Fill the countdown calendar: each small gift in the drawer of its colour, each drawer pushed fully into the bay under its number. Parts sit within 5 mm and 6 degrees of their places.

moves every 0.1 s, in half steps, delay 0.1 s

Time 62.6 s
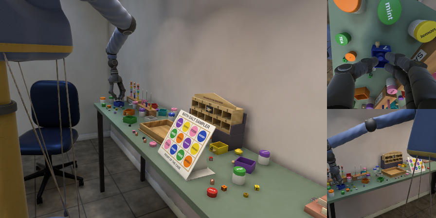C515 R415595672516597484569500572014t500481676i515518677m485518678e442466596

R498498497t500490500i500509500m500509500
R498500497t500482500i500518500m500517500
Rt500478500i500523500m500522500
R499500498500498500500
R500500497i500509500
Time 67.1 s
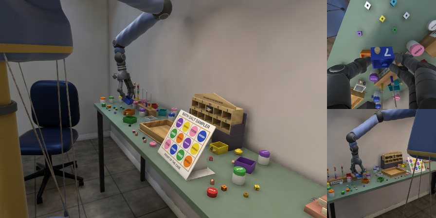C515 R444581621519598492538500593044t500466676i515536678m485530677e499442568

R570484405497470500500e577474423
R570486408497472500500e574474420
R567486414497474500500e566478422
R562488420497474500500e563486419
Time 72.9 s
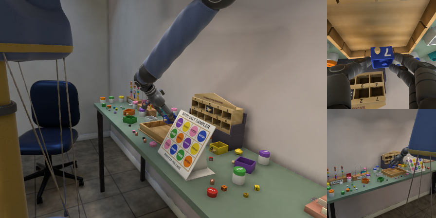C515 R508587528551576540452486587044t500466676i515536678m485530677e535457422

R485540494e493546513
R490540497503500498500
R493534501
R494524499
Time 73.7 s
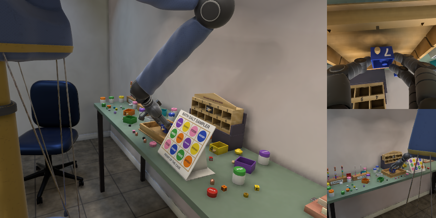C515 R506597527552575541452486586044t500466676i515536678m485530677e534467427

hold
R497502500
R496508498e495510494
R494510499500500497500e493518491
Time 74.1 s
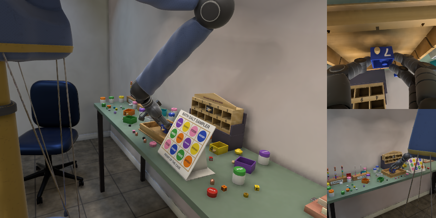C515 R506598527552575541452486586044t500466676i515535678m485530677e533468427

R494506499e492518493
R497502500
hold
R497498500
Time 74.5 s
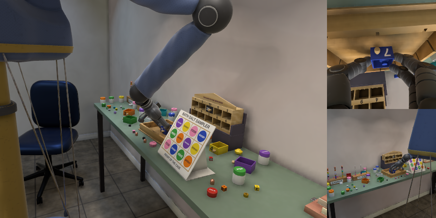C515 R506600527552574541452486586044t500466676i515535678m485530677e533471427

hold
Rt500510498i500490498m500494499
Rt500503500i500497500m500498500
Rt500499500i500501500m500501500
Rt500498500i500502500m500502500
Rt500497500i500503500m500504500
Rt500496500i500504500m500505500
Rt500492500i500507500m500510500
Ri500504500
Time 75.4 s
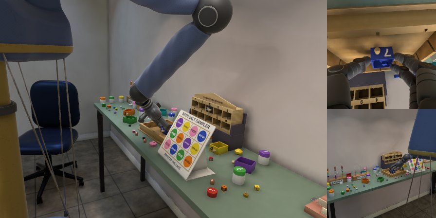C515 R506600527552574541452486586056t500460677i515541678m485536678e533471427

Rm500506500
hold
Rm500502501
hold
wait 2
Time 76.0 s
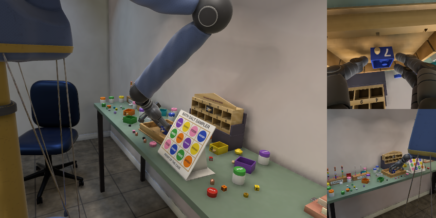C515 R506600527552574541452486586065t500456677i515543678m485543678e532471427

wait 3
R497496500498500501500
R497496502497500505500
R497496502492500509500
R497498502490498513500
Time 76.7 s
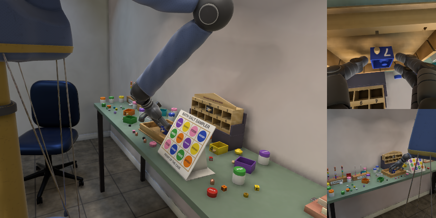C515 R506600528549578539452487587065t500456677i515543678m485543678e533468425

R498496501488498514500
R500496500487498516500e509460498
R501496502485498517500
R503496500482500517500
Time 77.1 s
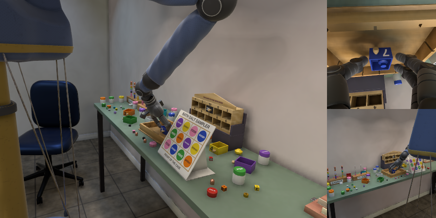C515 R506600528541585534452489587065t500456677i515543678m485543678e535461425

R502496499481500518500
R503494500478498520500
R503494500476498522500
R504494505477498519500
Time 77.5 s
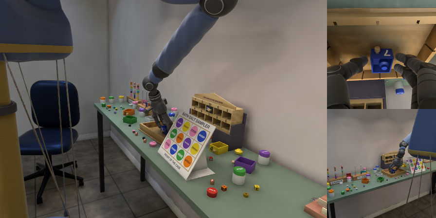C515 R507600528529593522451494587065t500456677i515543678m485543678e537458431

R502496506477498516500
R500496503483498511500
R500496503491498507500
R499496498495500504500
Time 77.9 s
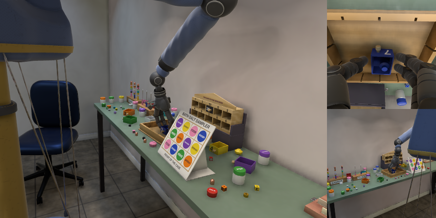C515 R507600529520597512450500587065t500456677i515543678m485543678e539458437

hold
hold
R497498502
hold
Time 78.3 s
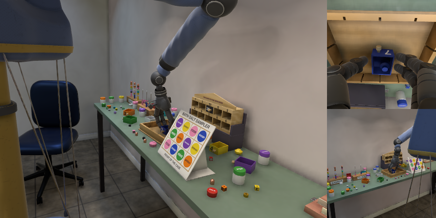C515 R507600529520597511450500587065t500456677i515543678m485543678e539458438

hold
R497498502
hold
hold
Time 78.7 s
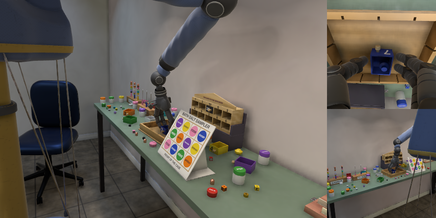C515 R507600529520597511450500587065t500456677i515543678m485543678e539458439

R497498500t500501500i500499500m500499500
R497502500
R498504501500498500500
R498502501
R497500500
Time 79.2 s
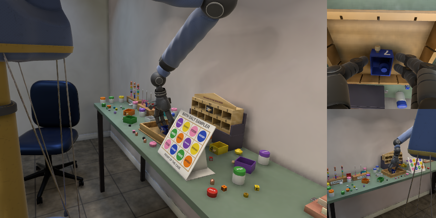C515 R507601529520597511450500586064t500456677i515542678m485543678e539459439

hold
hold
R497498500
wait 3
R496496498
R498494497
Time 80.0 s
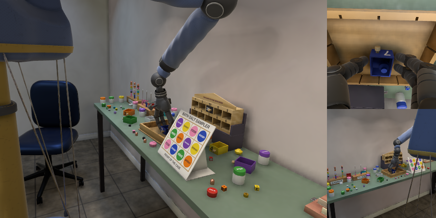C515 R507601529519597511450500586064t500456677i515542678m485543678e539459439

hold
hold
hold
Rt500505500i500495500m500495500
hold
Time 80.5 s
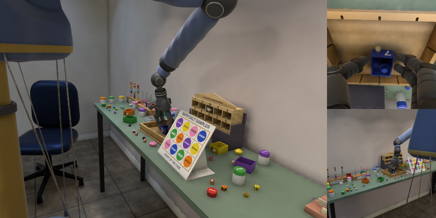C515 R507601529519597511450500586059t500459677i515540678m485540678e539458438

Rt500505500i500495500m500494500
Rt500505500i500495500m500494500
Rt500505500i500495500m500494500
Rt500501500i500495500m500499500
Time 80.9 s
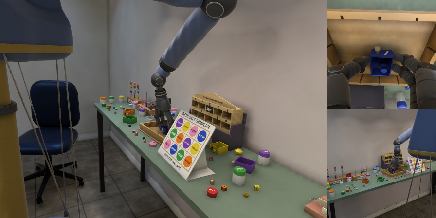C515 R507601529519597511450500586050t500463677i515535678m485536679e539458438

Rt500504499i500498500m500497499
Rt500509498i500495499m500493498
Rt500515496i500491497m500489497
Ri500490497m500489497
Rt500515496i500489497m500488497
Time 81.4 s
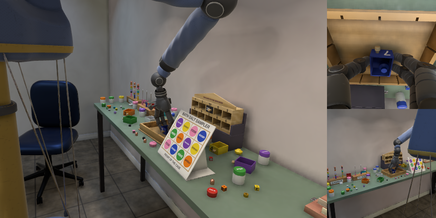C515 R507601529519597511450500586048t500464676i515535678m485535678e539458438

Ri500489498
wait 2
R497490500
R497482500e502486499
R501468502
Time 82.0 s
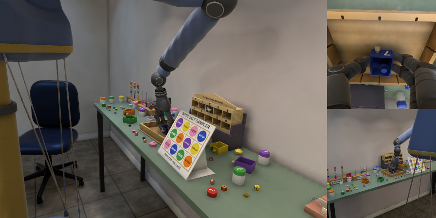C515 R507600529519597511450500586048t500464676i515535678m485534678e539457438

R505454503
R512446503502500499500
R525440506505500496500
R536436510506502495500
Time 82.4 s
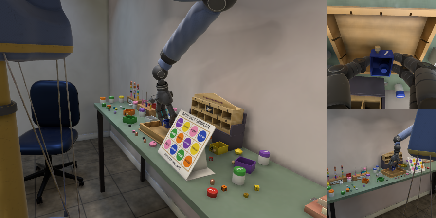C515 R511589530520597513449499586048t500464676i515535678m485534678e539452434

R544430513506502495500
R548428515502502496500
R550430514
R545438515497502500500
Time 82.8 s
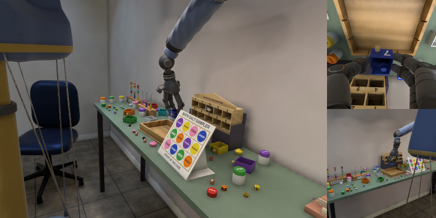C515 R521575533523596515450498587048t500464676i515535678m485534678e538446428

R540450514496504501500
R538464516494504502500e506484513
R536476520494502502500e508486519
R528486516496500501500
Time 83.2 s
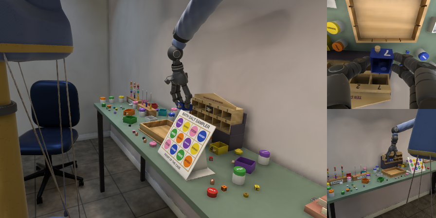C515 R531567537521597511452500588048t500464676i515535678m485534678e539442430

R516492510
R508496504
hold
hold
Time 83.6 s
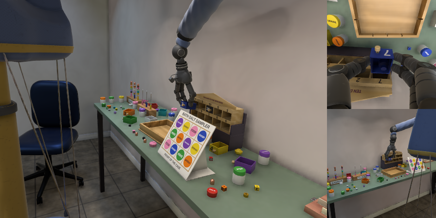C515 R533567538521597511452501588048t500464676i515535678m485534678e540442432

hold
R494496499503500495500
R494496499505500491500
R493496498508500488500
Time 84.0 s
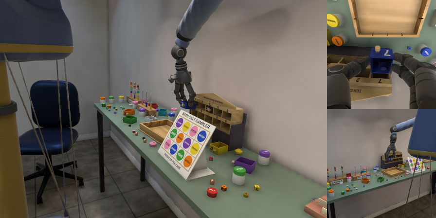C515 R533567538524596513452501588048t500464676i515535678m485534678e539442431

R494496499510498487500
R493496498510498487500
R493496498507500489500
R496496498505500493500
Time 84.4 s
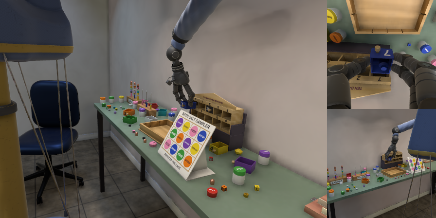C515 R532567538533593519451499587048t500464676i515535678m485534678e538443427

hold
hold
hold
R494500499505500496500
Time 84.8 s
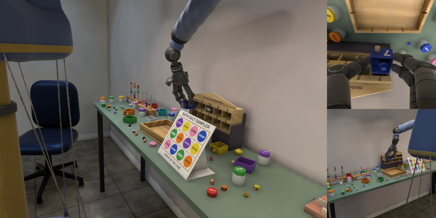C515 R532567538533592520451499587048t500464676i515535678m485534678e538443426

R494502499509500495500
R495502497511500494500
R496500495509500493500
hold
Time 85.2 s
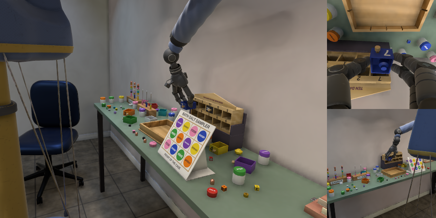C515 R532567537537589525451496587048t500464676i515535678m485534678e537443422

R494498499
hold
hold
hold
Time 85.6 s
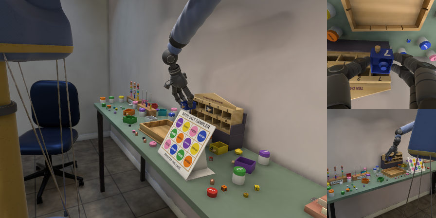C515 R532568537538589526451495587048t500464676i515535678m485534678e536443421

hold
hold
hold
hold
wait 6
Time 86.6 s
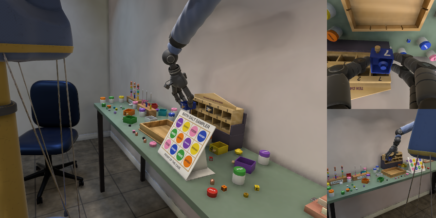C515 R532568537538589526451495587048t500464676i515535678m485534678e536443421

hold
hold
hold
hold
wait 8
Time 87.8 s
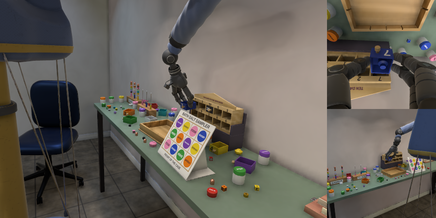C515 R532568537538589526451495587048t500464676i515535678m485534678e536443421

hold
hold
hold
hold
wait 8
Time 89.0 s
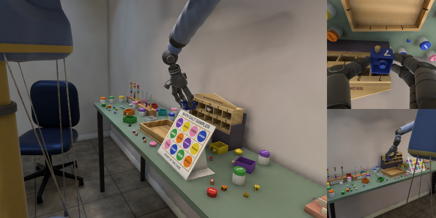C515 R532568537538589526451495587048t500464676i515535678m485534678e536443421

hold
hold
hold
hold
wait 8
